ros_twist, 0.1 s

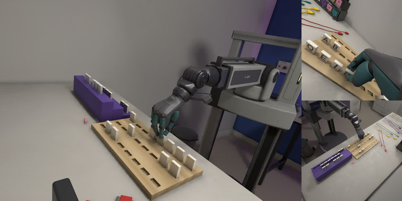R 648 -167 880, 3 -2 -100, 95 -31 4, 10, tips 15 34 122, 23 59 122, 6 60 123, -9 31 78, -18 32 70. Base. Camera 1192 92 1200, -81 -49 -33, -56 81 17

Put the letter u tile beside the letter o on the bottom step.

twist: {linear: {x: 0.001, y: -0.002, z: -0.019}, angular: {x: 0.00, y: 0.00, z: 0.00}}
gripper: {position: 0.003}
thumb: {thumb_x: 0.000, thumb_y: 0.009, thumb_z: 0.000}
index: {index_x: 0.000, index_y: -0.023, index_z: -0.010}
middle: {middle_x: 0.000, middle_y: -0.016, middle_z: 0.000}
ring: {ring_x: 0.000, ring_y: 0.000, ring_z: 0.000}
little: {little_x: 0.000, little_y: 0.000, little_z: 0.000}
cmd_vel: {linear: {x: 0.000, y: 0.000}, angular: {z: 0.00}}
